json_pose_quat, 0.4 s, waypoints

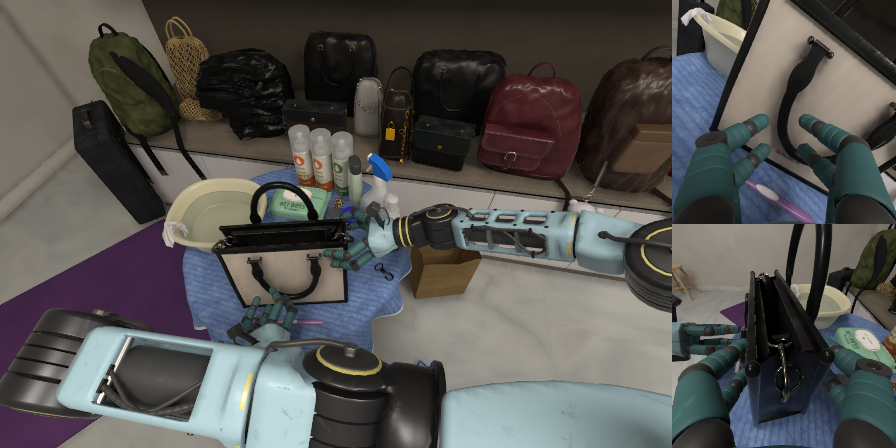R 415 342 687, -7 92 -38, 100 8 0, 69, tips 19 -42 131, 19 43 131, -19 47 131, -19 -45 131. L 286 464 604, 92 33 -22, 40 -76 52, 30, tips 19 23 131, 19 -23 131, -19 -23 131, -19 23 131. Camera 25 210 1265, 59 20 -78, 24 -97 -6
{"right": {"position": [0.415, 0.342, 0.687], "rotation": [0.410, -0.563, -0.609, -0.380], "gripper": 0.069, "thumb": [0.019, -0.042, 0.131], "index": [0.019, 0.043, 0.131], "middle": [-0.019, 0.047, 0.131], "ring": [-0.019, -0.045, 0.131]}, "left": {"position": [0.286, 0.464, 0.604], "rotation": [0.067, 0.703, 0.341, 0.620], "gripper": 0.030, "thumb": [0.019, 0.023, 0.131], "index": [0.019, -0.023, 0.131], "middle": [-0.019, -0.023, 0.131], "ring": [-0.019, 0.023, 0.131]}}

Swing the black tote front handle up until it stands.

{"right": {"position": [0.415, 0.343, 0.687], "rotation": [0.409, -0.564, -0.608, -0.381], "gripper": 0.029, "thumb": [0.019, -0.024, 0.129], "index": [0.019, 0.017, 0.127], "middle": [-0.019, 0.019, 0.128], "ring": [-0.019, -0.018, 0.128]}, "left": {"position": [0.299, 0.468, 0.600], "rotation": [0.067, 0.703, 0.342, 0.620]}}
